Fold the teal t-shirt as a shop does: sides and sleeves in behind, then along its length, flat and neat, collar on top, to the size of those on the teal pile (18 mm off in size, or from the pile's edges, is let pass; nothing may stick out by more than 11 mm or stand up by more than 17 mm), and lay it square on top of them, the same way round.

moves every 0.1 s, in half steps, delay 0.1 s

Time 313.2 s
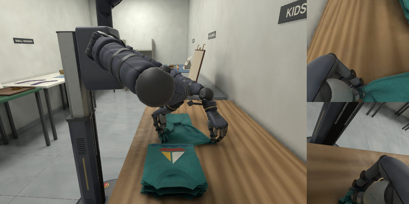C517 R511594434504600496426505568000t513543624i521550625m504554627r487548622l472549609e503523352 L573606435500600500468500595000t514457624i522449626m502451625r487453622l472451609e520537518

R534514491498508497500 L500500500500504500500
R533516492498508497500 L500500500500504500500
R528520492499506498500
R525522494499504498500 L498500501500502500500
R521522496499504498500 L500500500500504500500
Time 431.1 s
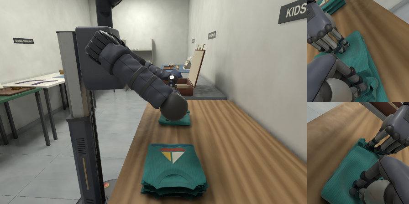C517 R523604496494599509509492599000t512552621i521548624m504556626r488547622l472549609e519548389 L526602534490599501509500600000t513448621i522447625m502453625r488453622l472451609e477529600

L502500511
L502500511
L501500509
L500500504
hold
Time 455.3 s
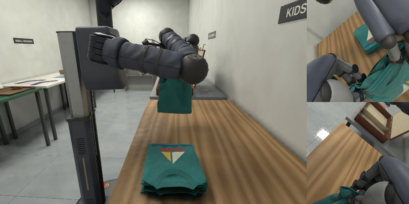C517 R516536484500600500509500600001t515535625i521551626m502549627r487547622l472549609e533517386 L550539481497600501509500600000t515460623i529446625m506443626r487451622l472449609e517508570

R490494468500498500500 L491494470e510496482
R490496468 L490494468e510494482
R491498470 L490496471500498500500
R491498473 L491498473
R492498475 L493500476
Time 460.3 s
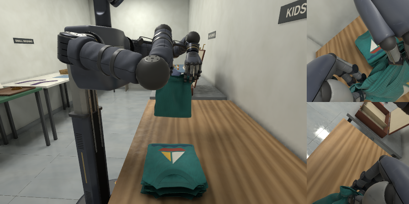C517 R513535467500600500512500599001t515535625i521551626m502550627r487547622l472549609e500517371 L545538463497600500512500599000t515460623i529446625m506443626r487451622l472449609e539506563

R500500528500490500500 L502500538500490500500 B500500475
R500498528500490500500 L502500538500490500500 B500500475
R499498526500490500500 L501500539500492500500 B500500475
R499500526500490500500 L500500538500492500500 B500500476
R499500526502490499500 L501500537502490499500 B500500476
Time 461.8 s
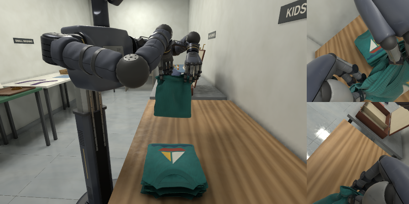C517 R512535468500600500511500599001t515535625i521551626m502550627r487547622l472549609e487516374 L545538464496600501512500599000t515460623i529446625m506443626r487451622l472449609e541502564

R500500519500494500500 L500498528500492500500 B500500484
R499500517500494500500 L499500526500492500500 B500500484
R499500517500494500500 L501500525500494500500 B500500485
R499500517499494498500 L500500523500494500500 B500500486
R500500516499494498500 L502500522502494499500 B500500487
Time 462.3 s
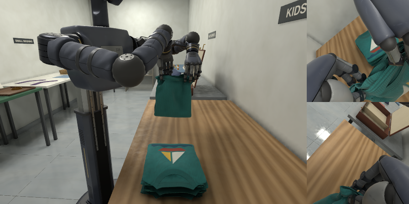C517 R513535468500600500511500599001t515535625i521551626m502550627r487547622l472549609e484515376 L546538464496600500511500599000t515460623i529446625m506443626r487451622l472449609e538499566

R500498516502494499500 L502500522502496499500 B500500488
R499498514 L501500521500496500500e481500519 B500500490
R498500513500496500500 L500500519500496500500e480502517 B500500491
R500500512500494500500e507490508 L499498517500496500500 B500500491
R501498509500496500500e505492509 L501498513500496500500 B500500492
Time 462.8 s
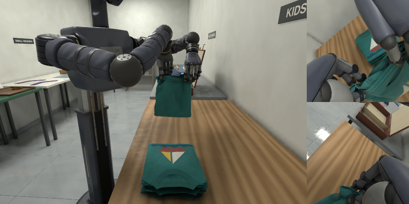C517 R513535469500600500510500599001t515535625i521551626m502550627r487547622l472549609e483516378 L545538465497600501510500599000t515460623i529446625m506443626r487451622l472449609e537499566

R500498507500498500500e504498507 L500500512500496500500 B500500494
R498500508500498500500 L500500512 B500500495
R498500508500498500500 L499500510500498500500 B500500496
R500498507500498500500 L501498509
R500498504500498500500 L500500507500498500500 B500500499
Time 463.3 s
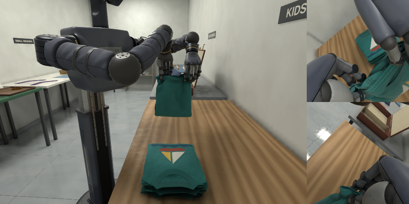C517 R513535470500600500509500600001t515535625i521551626m502550627r487547622l472549609e482515379 L546538466497600500509500600000t515460623i529446625m506443626r487451622l472449609e535498567

R499500503 L500500504
L499500503
R498500501 L499500503
hold
R500498500500498500500
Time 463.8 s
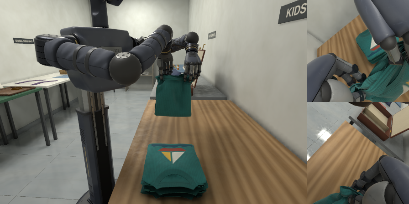C517 R513535470500600500509500600001t515535625i521551626m502550627r487547622l472549609e482515379 L546538467497600500509500600000t515460623i529446625m506443626r487451622l472449609e534497568

R500500500
R500500500
hold
hold
hold
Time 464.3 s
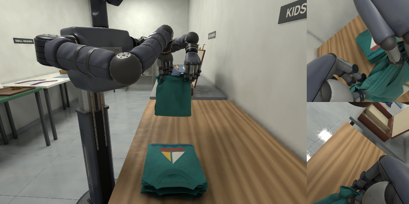C517 R513535471500600500508500600000t515535625i521551626m502550627r487547622l472549609e482515379 L546538467497600500509500600000t515460623i529446625m506443626r487451622l472449609e534497568

hold
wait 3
R498500492503500501500e495500491 L499500494503500501500
R496500486506500499500e487496475 L497500488506500499500
R495500480509500499500e483496468 L496500481509500499500
R494500478509500499500e481502469 L494498478509500499500
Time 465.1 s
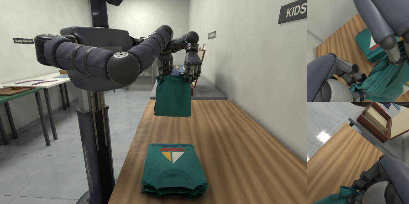C517 R512535469500600503508497600000t515535625i521552626m502550627r487547622l472549609e481514377 L545538466497600503509497600000t515460623i529446625m506443626r487451622l472449609e536498566

R493500476509500499500e479506469 L494498478511500498500
R493502476512500500500e476508468 L494500478513498499500
R492502472513498499500e473506463 L494500475513498499500
R493500469513498499500e470510462 L494500471513500499500
R494500466513500499500e469520468 L493500469513498499500
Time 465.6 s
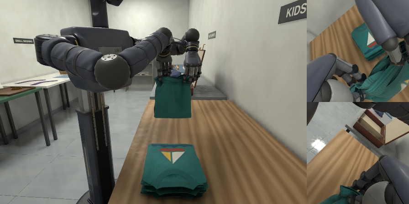C517 R510535462501599515507485599000t515535625i521552626m502550627r487547622l472549609e473516366 L544538460497599515508485599000t515460623i529446625m506443626r487451622l472449609e549502554

R492500467513500499500e465528470 L493498469515498498500
R491502466516500500500 L493500469515500498500
R491500466516498500500 L492500467515500498500
R492502463513498499500 L491500466516498500500
R492502463513500499500 L491500466516500500500
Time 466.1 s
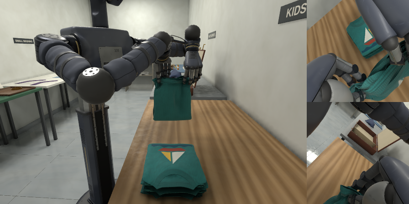C517 R509535454502596527506473596000t516536625i521552626m502550627r487547622l472549609e465523360 L542538452499596527506473596000t515460623i529447625m506443626r487451622l472449609e558503540

R492502463514500501500 L493502465513500499500
R492502463514500501500e461540486 L493502465513500499500
R490502464513500499500 L492500467513500499500
R490504464513500499500 L492500467513500499500
R492504463513500499500 L492502467513500499500
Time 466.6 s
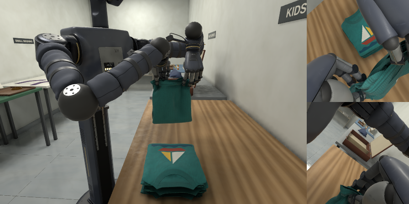C517 R506536444503591540505460591000t516536625i521552626m502550627r487547622l472549609e453534355 L540538443499591541505459591000t514460623i529447625m506443626r487451622l472449609e566504519

R493504465513500499500 L492502467513502499500
R494502466512500500500 L492502467512500500500
R492504467512500500500 L493504469511500498500
R493504469512500500500 L494504471511500498500
R492504472509500499500 L493502474511500498500
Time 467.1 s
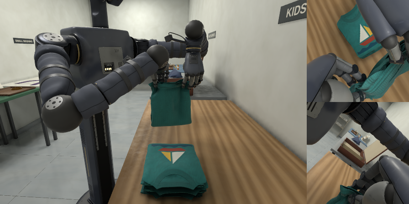C517 R505537436503587550505450587000t516536625i521552626m502550627r487547622l472549609e445539353 L538539435500587550505450587000t514460623i529447625m506443626r487451622l472449609e567504506

R494502475509500499500 L494502475509500499500
R494502478509500499500 L495502480507502500500
R495502480507500500500 L496502481507502500500
R497502483505500501500 L495500484507500500500
R498502489
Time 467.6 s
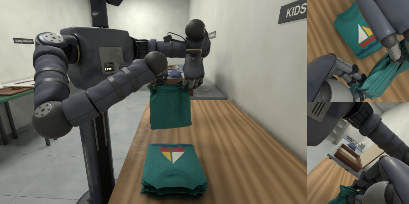C517 R503537429503582557505443582000t516536625i521552626m502550627r487547622l472549609e438543352 L537539429500582557505443582000t514460623i529447625m506443626r487451622l472449609e567503494

L501500497
hold
hold
hold
hold
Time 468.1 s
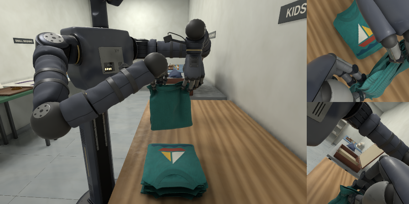C517 R503537429503582557505443582000t516536625i521552626m502550627r487548622l472549609e438543352 L537539429500582557505443582000t514460623i529447625m506443626r487451622l472449609e567503493

hold
hold
hold
hold
hold
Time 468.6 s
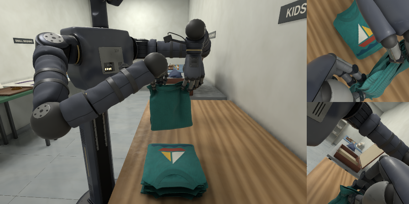C517 R503537429503582557505443582000t516536625i521552626m502550627r487548622l472549609e438543352 L537539429500582557505443582000t514460623i529447625m506443626r487451622l472449609e567503493

hold
hold
R499500498 L498500497
R499502494502502499500 L498502492500502500500
R498504492 L498504489
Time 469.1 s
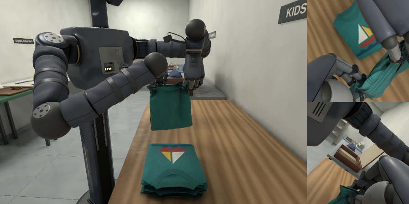C517 R503537429503582557505443582000t516536625i521552626m502550627r487548622l472549609e438543352 L536539428500582557505443582000t514460623i529447625m506443626r487451622l472449609e567503493

R497504490500504500500 L498504489500502500500
R497504490 L499504487500504500500
R499506491500504500500 L499504487
R498508489500504500500 L498506485500502500500
R497508488500504500500 L498506485500504500500
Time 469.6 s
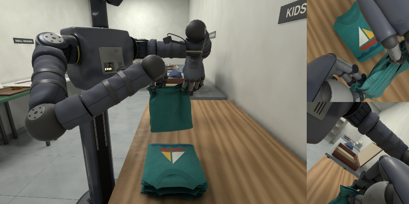C517 R503539426506582557508443582000t516536625i521552626m502550627r487548622l472549609e434544351 L536541425501582557507443582000t514460623i529447625m506443626r487451622l472449609e566504489

R497508488500504500500 L497506483
R499508487500504500500 L497506483500504500500
R498508485500504500500 L499508482500504500500
R498510485500504500500 L497508480500504500500
R498510485500504500500 L497510480500504500500
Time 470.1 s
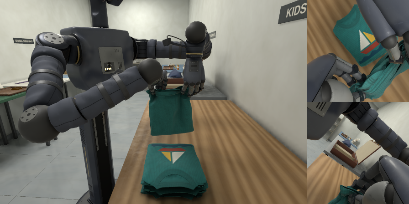C517 R502541423507582557510443581000t516536625i521552626m502550627r487548622l472549609e431545351 L536543420503582557510443581000t514460623i529447625m506443626r487451622l472449609e566504485

R498510485 L497510480
R498512485500502500500 L497510480500502500500
R497514483500504500500 L497510480500504500500
R497512483 L497512480
R497510483500502500500 L499512479
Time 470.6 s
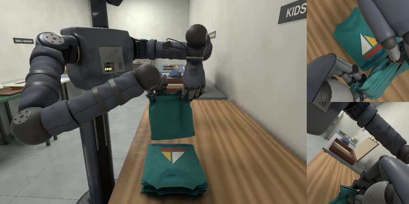C517 R502545418509582557513443581000t516536625i521552626m502550627r487548622l472549609e427546350 L535546414505582557512443581000t514460623i529447625m506443626r487451622l472449609e564506479

R499510482 L499512479500502500500
R499512482 L497512480500504500500
R499510482e490494495 L497512480
R499508482 L497510480
R499508482 L497510480
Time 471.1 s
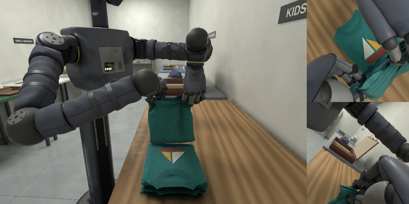C517 R501547413510582557513443581000t516536625i521552626m502550627r487547622l472549609e424545349 L534549409506582557513442581000t514460623i529447625m506443626r487451622l472449609e563507474

R497510483 L497510480500498500500
R497508483 L497508480
R499506482500498500500 L499508482
R500506484 L499508482
R498506485 L500508484
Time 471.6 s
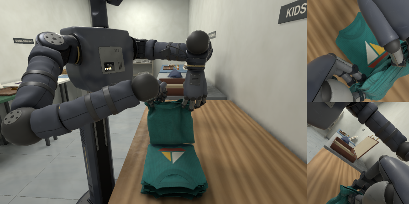C517 R501549409509582557512442581000t516536625i521552626m502550627r487547622l472549609e423545349 L534551404505582557513442581000t514460623i529447625m506443626r487451622l472449609e561508471

R499506487 L501508486e495496489
R499504487 L499506487
R498504489 L500504488498498501500
R498504492 L499504491
R500502496 L500502496
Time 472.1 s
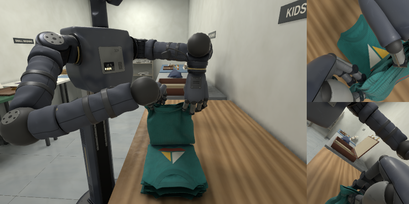C517 R501551405509582557512443581000t516536625i521552626m502550627r487547622l472549609e422545349 L534553400505582557512443581000t514460623i529447625m506443626r487451622l472449609e560508467

hold
L500500500
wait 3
R499500494 L500502496
R497502488500498500500 L499504491
R497506483 L499506487
